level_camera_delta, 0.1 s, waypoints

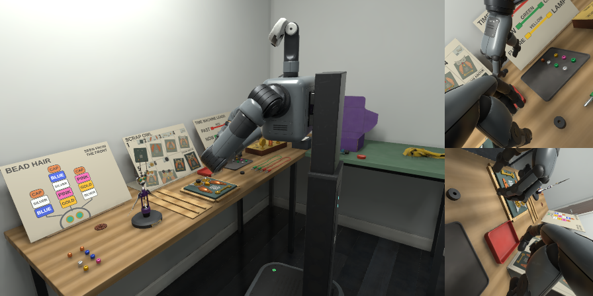R -32 460 1585, -39 90 20, -41 3 -91, 29, tips 17 15 108, 27 77 109, 6 44 74, -13 40 67. L 53 464 1433, 1 100 1, 64 0 -77, 37, tips 17 -20 123, 26 -74 125, 6 -74 125, -13 -40 66. Base. Camera 1378, -1 28 96, 100 4 0

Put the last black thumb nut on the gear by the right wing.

R500501500500500500499t500500500i500500500m500499499r500500499 L530520520500462501501t500500500i500500500m500500500r500500500 B500500501
